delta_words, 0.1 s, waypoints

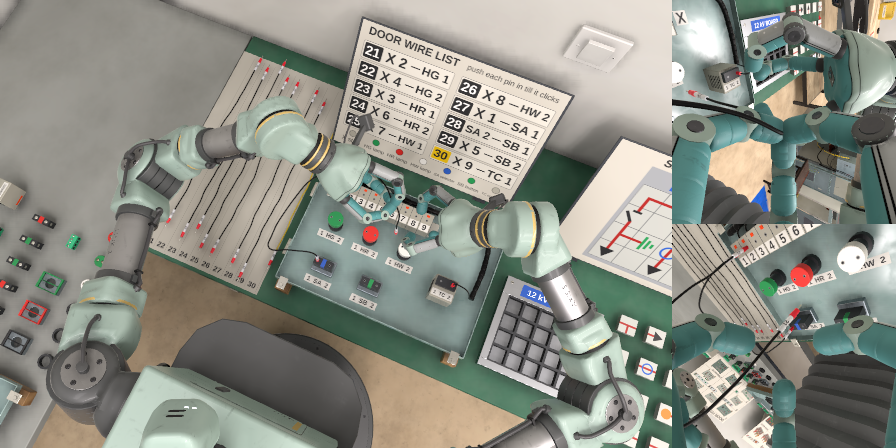R 145 959 262, -54 81 23, 2 29 -96, 44, tips 0 -30 133, 26 15 132, -26 15 132. L 96 883 281, 78 53 -34, 61 -77 20, 0, tips 0 6 134, 6 -4 134, -5 -3 135. Base. Camera 1196, 0 96 27, 100 0 0

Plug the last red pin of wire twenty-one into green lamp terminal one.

R left 1 away 1 close 1t500500500i500500500m500500500 L near 1 tipaway 0t500495496i493505495m508505494 B500501500
